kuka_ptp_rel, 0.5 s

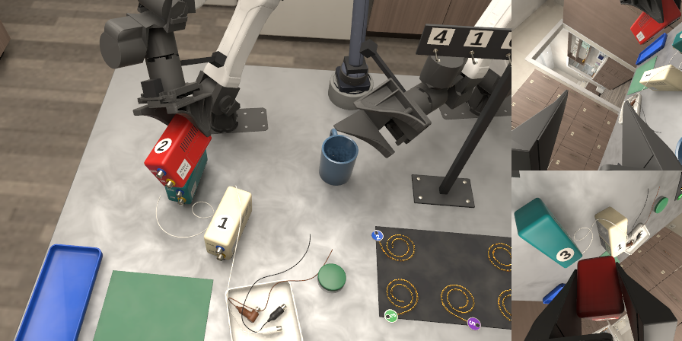R joints -49 -39 127 72 57 -11, 211 -346 156, 60 13 -79, 39 82 43, 50. L joints 59 -1 155 -71 94 108, 248 -77 218, 57 -82 12, -19 -27 -94, 75. Camera 785 -270 850, -57 3 -82, 7 100 -1

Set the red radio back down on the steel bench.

R: PTP_REL {A1 -27.61, A2 2.83, A3 5.42, A4 -4.12, A5 2.67, A6 -33.20}
R: GRIP(45.6)
L: GRIP(74.5)
